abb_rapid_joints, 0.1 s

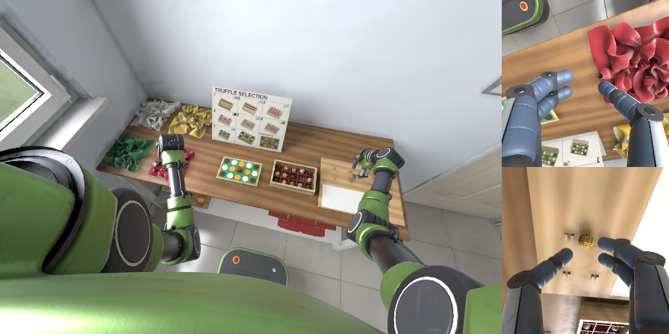R joints 21 28 59 27 -55 137, 664 -399 867, 0 1 -100, -97 -24 0, 31, tips 0 -25 145, 12 24 146, -12 24 147. L joints 26 1 108 -26 -78 -140, 453 450 942, 0 0 -100, 39 92 0, 32, tips 0 25 145, 12 -24 146, -12 -24 147. Torso joints 720. Base. Camera 99 15 1709, 48 12 -87, 23 -97 0
T_ROB_R: MoveAbsJ [20.8,28.0,58.8,26.5,-55.4,136.5], vmax, fine, tool0;
T_ROB_R: g_MoveTo 31.4;
T_ROB_R: Set_thumb [0.0,-24.8,145.2];
T_ROB_R: Set_index [11.5,23.7,146.2];
T_ROB_R: Set_middle [-11.5,23.6,146.6];
T_ROB_L: MoveAbsJ [25.7,1.0,108.5,-25.7,-78.4,-140.2], vmax, fine, tool0;
T_ROB_L: g_MoveTo 31.5;
T_ROB_L: Set_thumb [0.0,25.0,145.3];
T_ROB_L: Set_index [11.5,-23.6,146.2];
T_ROB_L: Set_middle [-11.5,-23.7,146.6];
Set_torso [720.4];
Set_base [0.0,0.0,0.0];

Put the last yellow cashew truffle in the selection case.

T_ROB_R: MoveAbsJ [20.8,28.0,58.4,26.5,-54.7,136.3], vmax, fine, tool0;
T_ROB_R: g_MoveTo 31.7;
T_ROB_R: Set_thumb [0.0,-25.0,145.2];
T_ROB_R: Set_index [11.5,23.8,146.2];
T_ROB_R: Set_middle [-11.5,24.0,146.5];
T_ROB_L: g_MoveTo 31.9;
T_ROB_L: Set_thumb [0.0,25.2,145.3];
T_ROB_L: Set_index [11.5,-23.0,146.2];
T_ROB_L: Set_middle [-11.5,-24.1,146.7];
Set_base [-0.1,0.1,0.0];
